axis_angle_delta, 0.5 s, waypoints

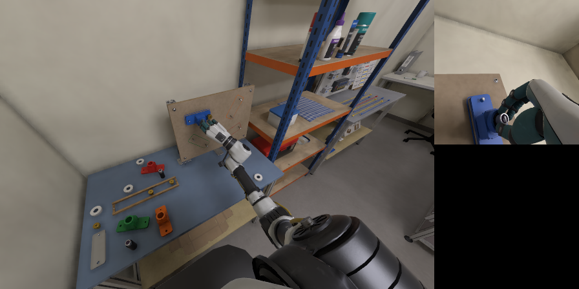R 604 -286 1145, 100 -1 2, 0 71 70, 11, tips 15 34 125, 24 60 125, 6 59 125, -10 42 56, -22 42 51. Base. Head -30 42. Camera 66 -46 1544, 64 -37 -67, -50 -87 0

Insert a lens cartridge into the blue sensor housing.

position: 0.0 0.0 0.0; rotation: 0.35 0.25 0.90 0.5; gripper: 2.9; thumb: -0.1 -1.3 0.0; index: 0.0 1.2 0.0; middle: 0.0 1.1 0.0; ring: 0.0 -0.1 0.1; little: 0.0 0.0 0.0
base: 0.0 0.0 0.0
